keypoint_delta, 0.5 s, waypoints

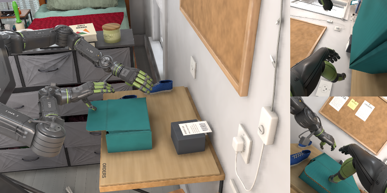R -207 674 1133, 66 71 24, 67 -70 23, 96, tips 17 -7 123, 21 106 124, 4 106 125, -12 107 122, -28 104 102. L -26 699 1238, 76 65 -6, -32 46 83, 54, tips 15 -12 124, 21 -82 125, 4 -81 125, -12 -81 122, -27 -84 109. Base. Camera 836, -2 51 86, 100 4 0

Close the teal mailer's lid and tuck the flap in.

R499504500501499499501498498t498500500i500500500m500500500r500500500l500500500 L534535459516479512486518499t500499499i501500500m500500500r500500500l500500500 B500500500
